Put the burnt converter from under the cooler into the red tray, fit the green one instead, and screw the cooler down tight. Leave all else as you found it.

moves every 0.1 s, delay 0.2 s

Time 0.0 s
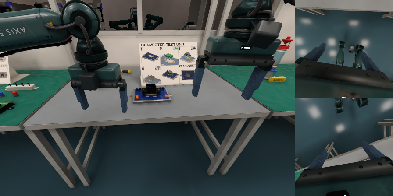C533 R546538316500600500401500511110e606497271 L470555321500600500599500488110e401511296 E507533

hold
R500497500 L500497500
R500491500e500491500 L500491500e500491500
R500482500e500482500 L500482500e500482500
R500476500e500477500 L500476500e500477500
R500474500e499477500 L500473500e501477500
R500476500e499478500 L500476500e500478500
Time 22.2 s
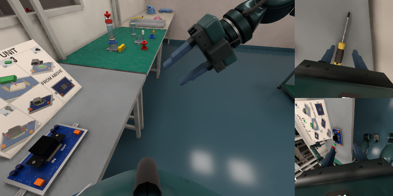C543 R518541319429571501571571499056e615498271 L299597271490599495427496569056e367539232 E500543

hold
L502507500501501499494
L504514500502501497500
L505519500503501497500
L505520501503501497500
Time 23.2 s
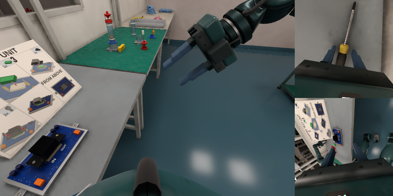C543 R518541319429571500571571499056e615498271 L301609271495600499428497570050e367540232 E500543

hold
hold
L500500500500500500460
L500500500501500500460
L500500500500500500460
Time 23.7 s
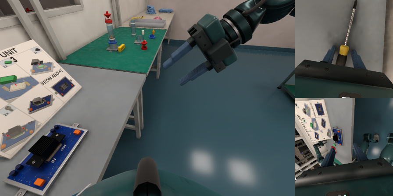C543 R518541319429571500571571499056e615498271 L301610271495600500428497570046e367540233 E500543

L500500500500500500463
L500500500
hold
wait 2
L502491500
L503480499
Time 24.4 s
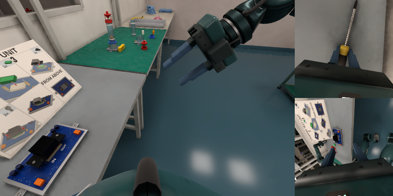C543 R518541319429571500571571499056e615498271 L301610271495600500428496570026e367540233 E500543

L505467498500500499500
L508459499500501498500
L515455498500503496500e501499486
L524456497500505495500e501501483
L535462496500506494500e504502475
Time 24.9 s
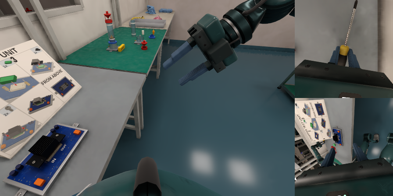C543 R518541319429571500571571499056e615498271 L303597271496600500429497570026e367539228 E500543

L544471495500506494500e506501471
L550480495501506494500e508499467
Re500499499 L554485495501506493500e511491467
L555488495501506493500e512482469
L555488495501506493500e514476471
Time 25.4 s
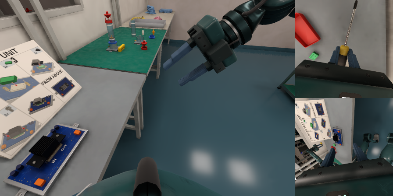C543 R518542319429571500571571499056e615499271 L323580268504600501436502577026e370540214 E500543

L556488496501506493500e514480474
L556488497501506493500e514483477
L556490499501506493500e513484481
L556491502501506493500
L556492508502506493500
